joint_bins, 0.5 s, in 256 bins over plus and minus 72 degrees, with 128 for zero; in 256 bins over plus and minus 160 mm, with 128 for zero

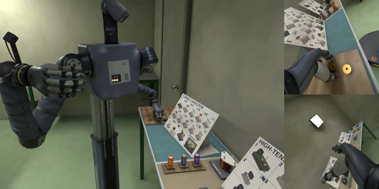R joints 13 36 44 129 91 -77 74, 423 -315 602, 32 95 -4, 95 -32 -1, 96, tips 15 -12 123, 21 106 124, 4 106 125, -13 107 122, -28 104 102. L joints -54 0 69 72 95 -76 -117, -119 483 15, 0 0 -100, -98 18 0, 42, tips 15 -19 124, 24 -75 125, 6 -75 125, -10 -40 66, -21 -39 60. Torso joints 929. Base. Camera 939 -496 711, -75 58 -32, 62 79 0

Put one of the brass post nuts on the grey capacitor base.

128 128 128 128 128 128 128 255 128 128 128 128 128 128 128 128 128 128 128 128 128 128 128 128 128 128 128 128 128 128 75 128 123 128 128 133 128 127 135 128 128 128 128 128 128 128 128 128 128 128
